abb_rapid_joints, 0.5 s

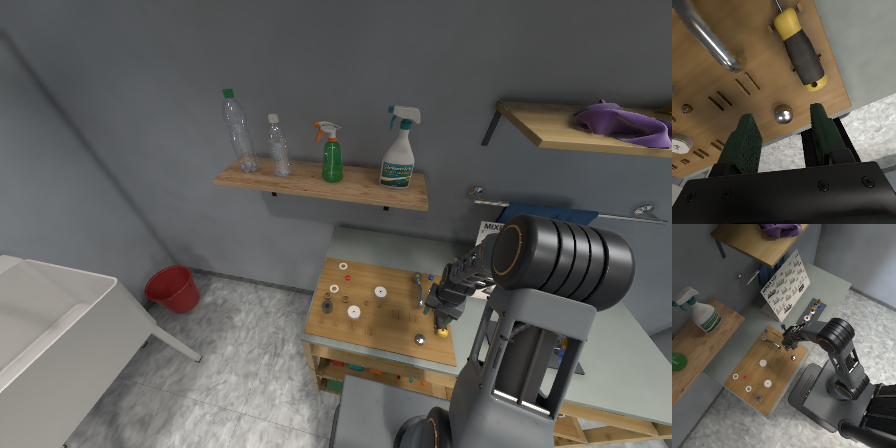R joints 9 29 125 0 26 11, 416 -58 118, 0 0 -100, -34 -94 0, 52. Torso joints 554. Base. Camera 21 184 808, 72 16 -68, 21 -98 0
MoveAbsJ [9.3,29.0,125.5,-0.2,25.7,11.0], vmax, fine, tool0;
g_MoveTo 51.7;
Set_torso [554.1];
Set_base [0.0,0.0,0.0];

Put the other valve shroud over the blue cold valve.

MoveAbsJ [-10.5,30.8,125.4,0.5,24.1,25.0], vmax, fine, tool0;
